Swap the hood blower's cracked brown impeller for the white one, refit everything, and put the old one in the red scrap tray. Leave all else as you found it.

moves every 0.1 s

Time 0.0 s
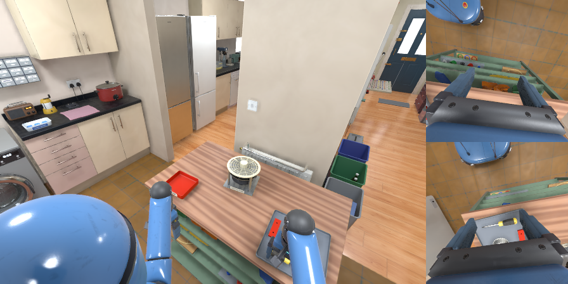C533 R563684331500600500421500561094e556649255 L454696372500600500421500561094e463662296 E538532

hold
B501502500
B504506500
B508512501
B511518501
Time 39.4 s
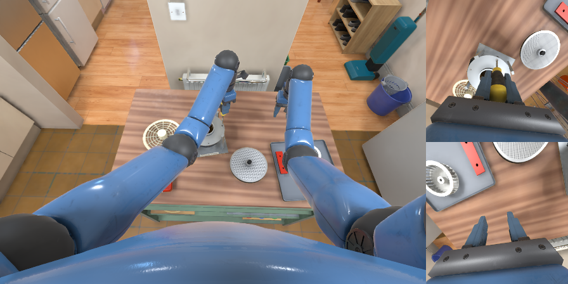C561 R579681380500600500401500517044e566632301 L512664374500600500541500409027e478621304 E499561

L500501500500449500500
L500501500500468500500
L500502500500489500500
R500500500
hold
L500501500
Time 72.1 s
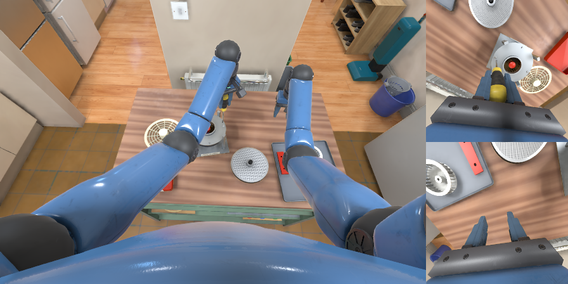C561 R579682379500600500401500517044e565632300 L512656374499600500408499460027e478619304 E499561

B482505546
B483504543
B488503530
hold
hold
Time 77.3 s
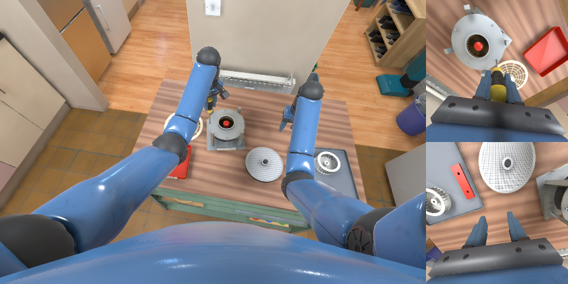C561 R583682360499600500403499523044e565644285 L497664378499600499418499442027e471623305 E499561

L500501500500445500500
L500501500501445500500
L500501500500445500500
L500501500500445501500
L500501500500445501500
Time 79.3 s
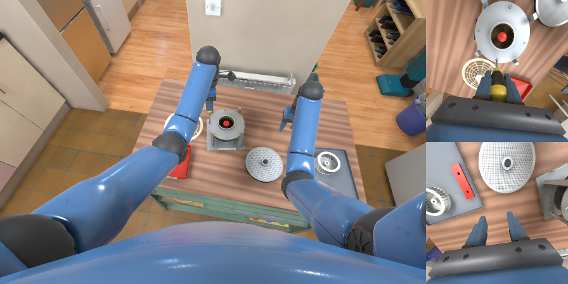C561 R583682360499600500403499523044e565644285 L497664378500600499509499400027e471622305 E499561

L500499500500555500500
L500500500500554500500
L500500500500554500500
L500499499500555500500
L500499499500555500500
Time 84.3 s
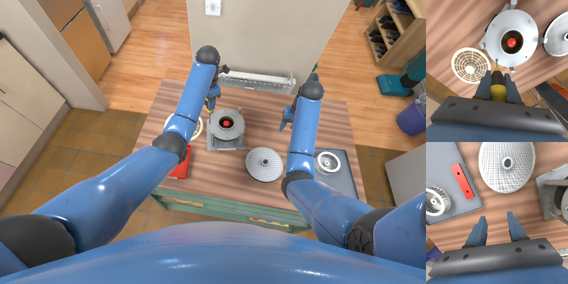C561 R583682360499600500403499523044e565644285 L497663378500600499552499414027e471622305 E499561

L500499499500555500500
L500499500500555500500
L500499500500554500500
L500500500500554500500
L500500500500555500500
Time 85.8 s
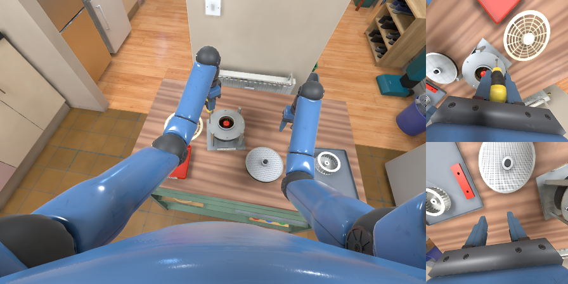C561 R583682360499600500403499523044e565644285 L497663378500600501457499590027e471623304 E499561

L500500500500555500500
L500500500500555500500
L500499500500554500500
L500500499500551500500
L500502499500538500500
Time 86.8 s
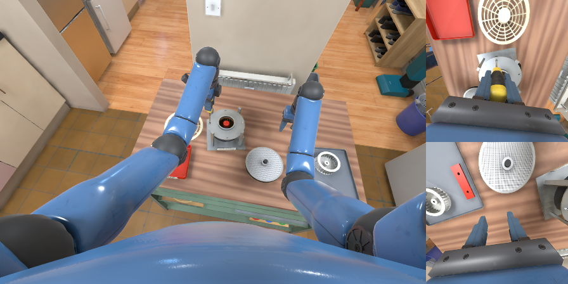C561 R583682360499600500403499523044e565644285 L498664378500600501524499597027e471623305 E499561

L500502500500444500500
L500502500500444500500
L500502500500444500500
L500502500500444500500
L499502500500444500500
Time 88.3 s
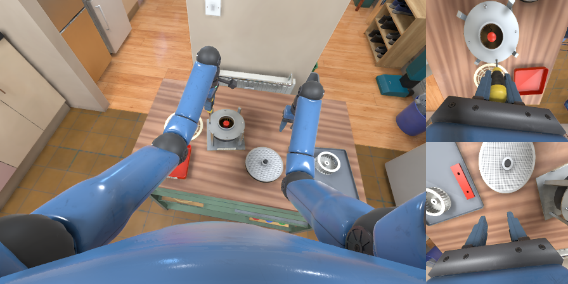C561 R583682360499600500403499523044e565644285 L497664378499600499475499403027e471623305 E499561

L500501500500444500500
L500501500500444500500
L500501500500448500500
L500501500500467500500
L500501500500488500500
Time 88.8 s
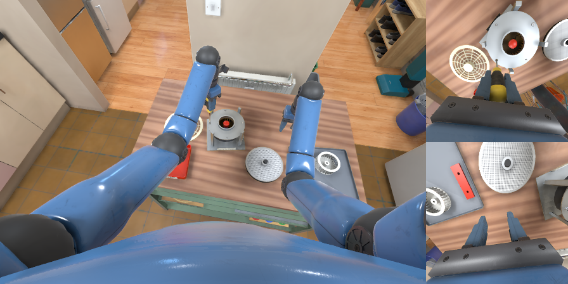C561 R583682360499600500403499523044e565644285 L498664378500600499561499420027e471623305 E499561

hold
hold
L500499500500502500500
L500498500500508500500
L500497500500527500500
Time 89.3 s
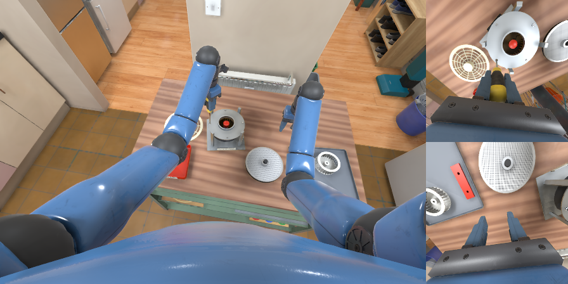C561 R583682360499600500403499523044e565644285 L497664378500600499558499418027e471623305 E499561

L500498500500545500500
L500499499500553500500
L500499499500554500500
L499499500500554500500
L499499500500555500500
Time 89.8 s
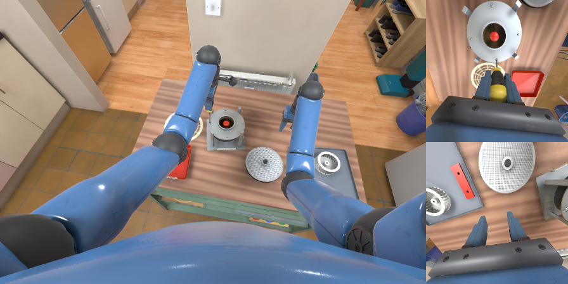C561 R583682360499600500403499523044e565644285 L497663378499600499466499406027e471622305 E499561

L500500500500555500500
L500500500500555500500
L500500499500555500500
L500499499500554500500
L500499500500555500500
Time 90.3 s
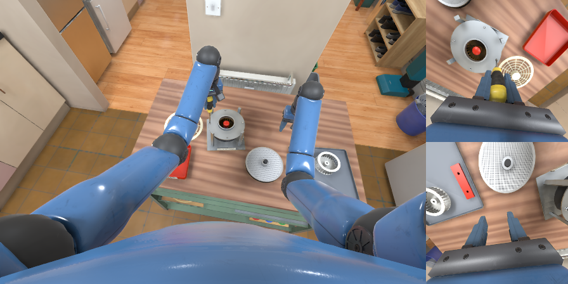C561 R583682360499600500403499523044e565644285 L497663378499600500402499482027e471623305 E499561

L500500500500555500500
L500500500500555500500
L500500500500554500500
L500499500500555500500
L500499499500555500500
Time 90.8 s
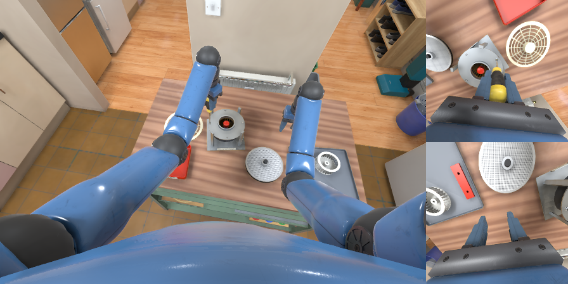C561 R583682360499600500403499523044e565644285 L497663378500600501436499577027e471623305 E499561

L500500499500554500500
L500500500500554500500
L500499500500555500500
L500499500500555500500
L500500499500555500500
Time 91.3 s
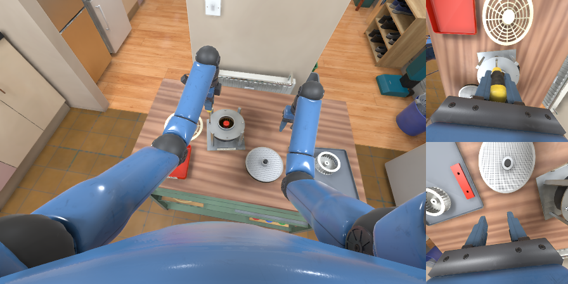C561 R583682360499600500403499523044e565644285 L497663378500600500534499594027e471623305 E499561

L500500499500552500500
L500502499500538500500
L500504500500518500500
L500504500500487500500
L499502499500459500500
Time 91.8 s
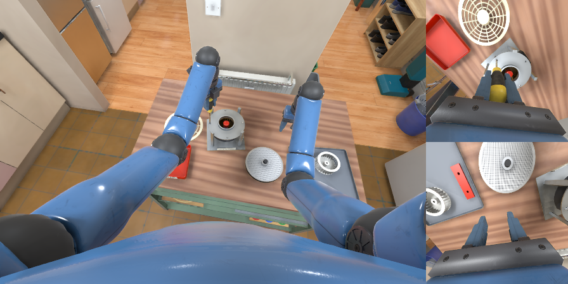C561 R583682360499600500403499523044e565644285 L498664378501600500572499569027e471623305 E499561

L499502500500447500500
L500502500499444500500
L500502500500444500500
L500502499500444500500
L500502500500444500500
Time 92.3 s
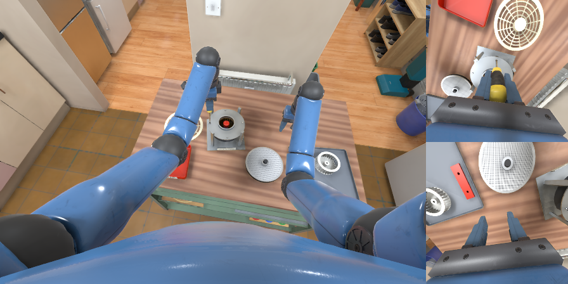C561 R583682360499600500403499523044e565644285 L497664378500600501479499598027e471623305 E499561

L500502500500444500500
L500502500500444500500
L500502500500444500500
L500502500500444500500
L500502500500444500500
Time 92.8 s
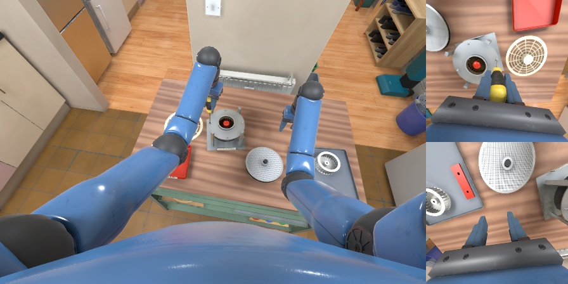C561 R583682360499600500403499523044e565644285 L497664378499600501405499530027e471623305 E499561

L500502500500444500500
L499502500500444500500
L499502500500444500500
L500502500500444500500
L500502500500444500500
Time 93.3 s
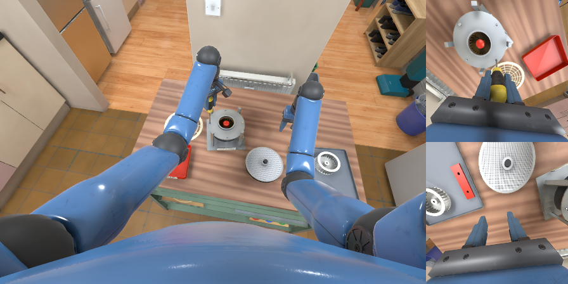C561 R583682360499600500403499523044e565644285 L497664378499600499426499432027e471622305 E499561

L500502500500444500500
L500502500500444500500
L500502500500444500500
L500501500500444500500
L500501500500448500500
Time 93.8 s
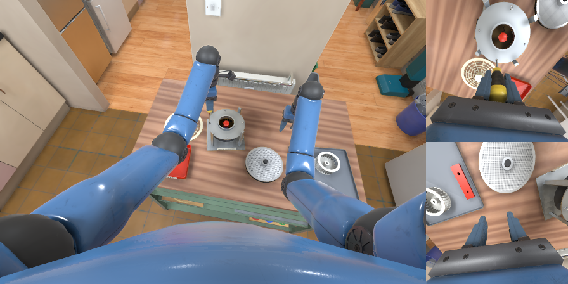C561 R583682360499600500403499523044e565644285 L497664378500600499522499402027e471622306 E499561

L500501500500467501500
hold
hold
hold
L499497499500502500500
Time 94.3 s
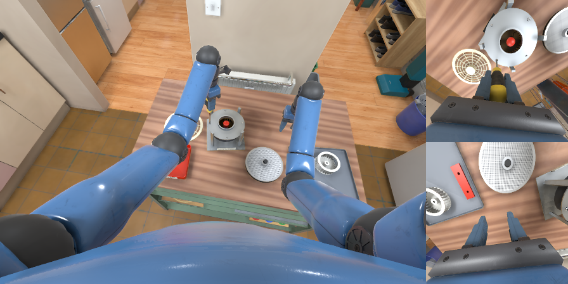C561 R583682360499600500403499523044e565644285 L497664378500600499548499412027e471622306 E499561

L499493499500508500500
L500494500500526500500
L500497500500545500500
L500499499500553500500
L500500500500554500500
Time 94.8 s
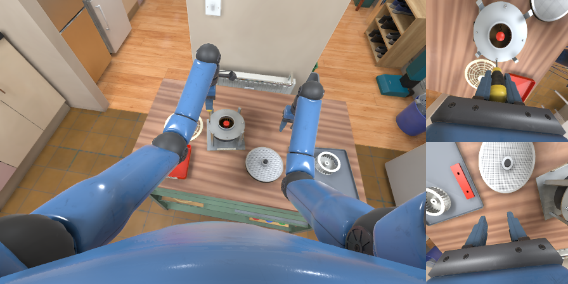C561 R583682360499600500403499523044e565644285 L497662378499600499500499400027e471622305 E499561

L500500500500554500500
L500500500500555500500
L500500500500555500500
L500500500500555500500
L500500499500555500500
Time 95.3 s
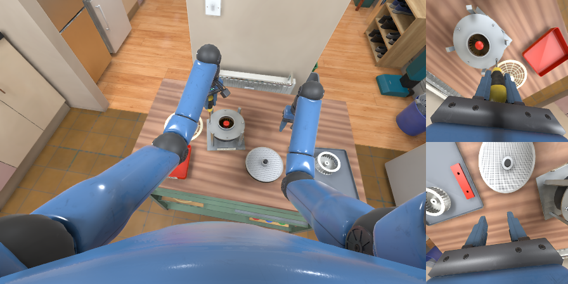C561 R583682360499600500403499523044e565644285 L497662378499600500409499459027e471622305 E499561

L500500499500554500500
L500500500500554500500
L500500500500555500500
L499500500500555500500
L500499500500554500500
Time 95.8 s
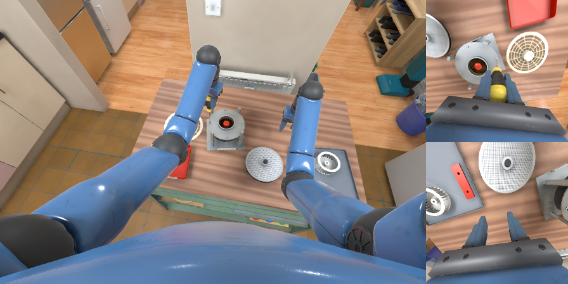C561 R583682360499600500403499523044e565644285 L497662378499600501413499549027e471623305 E499561

L500499500500555500500
L500500499500555500500
L500500499500554500500
L500500500500555500500
L500500500500555500500
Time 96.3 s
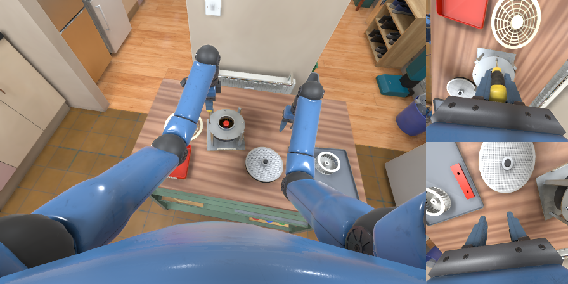C561 R583682360499600500403499523044e565644285 L497662378500600501509499600027e471623305 E499561

L500500499500555500500
L500500499500555500500
L500500500500552500500
L500503500500538500500
L500505500500518500500
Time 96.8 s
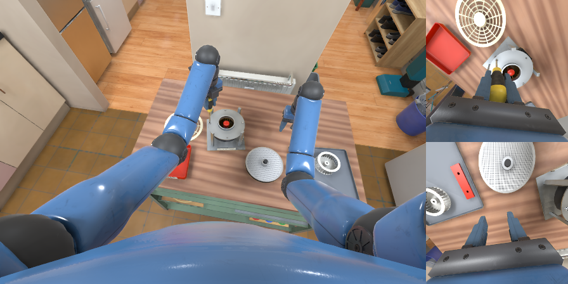C561 R583682360499600500403499523044e565644285 L498663378501600500586499551027e471623305 E499561

L500504499500486500500
L499502499500459500500
L499502500500447500500
L500502500500445500500
L500502500500444500500
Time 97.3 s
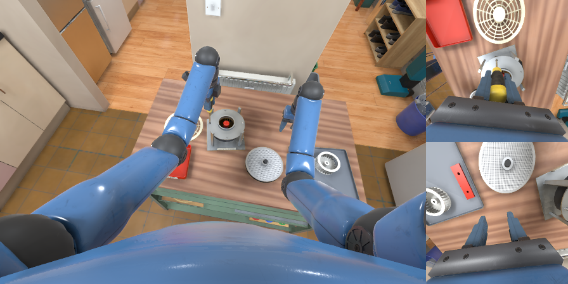C561 R583682360499600500403499523044e565644285 L497664378501600501546499589027e471623305 E499561

L500502500500444500500
L500502500500444500500
L500502500500444500500
L500502500500444500500
L500502500500444500500
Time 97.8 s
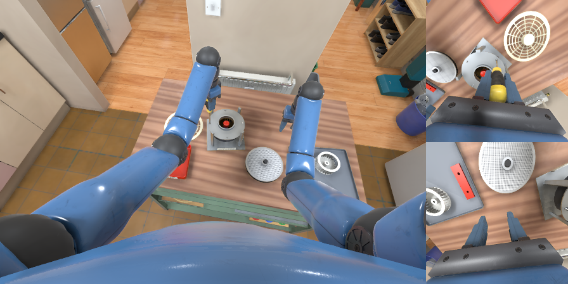C561 R583682360499600500403499523044e565644285 L497663378500600501446499584027e471623305 E499561

L500502500500444500500
L500502500500444500500
L500502500500444500500
L500502500500444500500
L500502500500444500500
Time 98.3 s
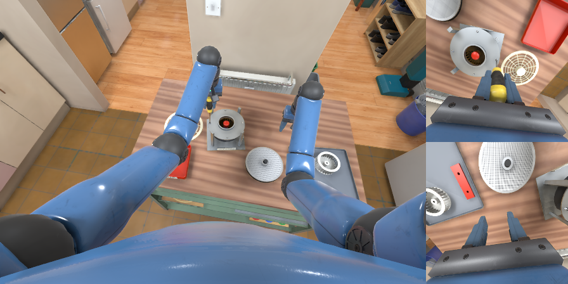C561 R583682360499600500403499523044e565644285 L497663378499600500401499485027e471623305 E499561

L499502500500444500500
L499502500501444500500
L500502500501444500500
L500502500500444500500
L500501500500444500500
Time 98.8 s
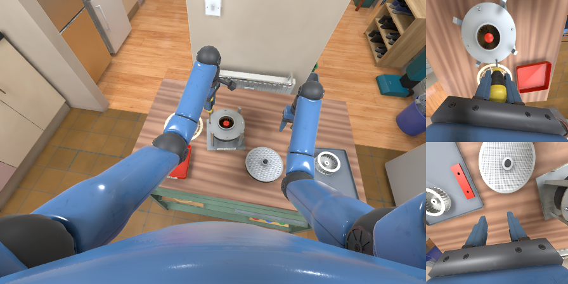C561 R583682360499600500403499523044e565644285 L497663378499600499454499411027e471622306 E499561

L500501500500444500500
L500501500500448500500
L500501500500467500500
hold
hold
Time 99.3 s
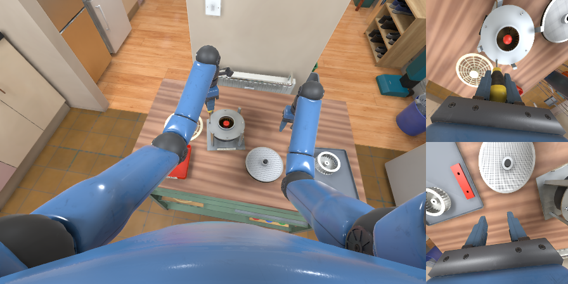C561 R583682360499600500403499523044e565644285 L497663378500600499533499405027e471622306 E499561

hold
L500497500500502500500
L500493500500507500500
L500494500500524500500
L500497499500541500500
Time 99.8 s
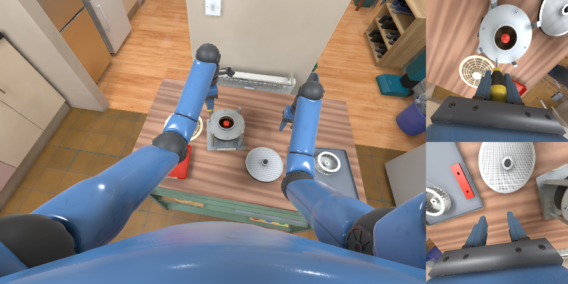C561 R583682360499600500403499523044e565644285 L497662378500600499515499401027e471622305 E499561

L500499499500548500500
L500500500500549500500
L500501500500549500500
L500500500500550500500
L499500500500550500500
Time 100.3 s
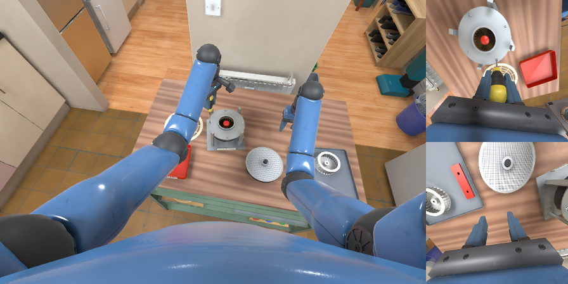C561 R583682360499600500403499523044e565644285 L497662378499600499429499429027e471622305 E499561

L499500500500549500500
L500500499500549500500
L500500499500550500500
L500500500500550500500
L500500500500549500500
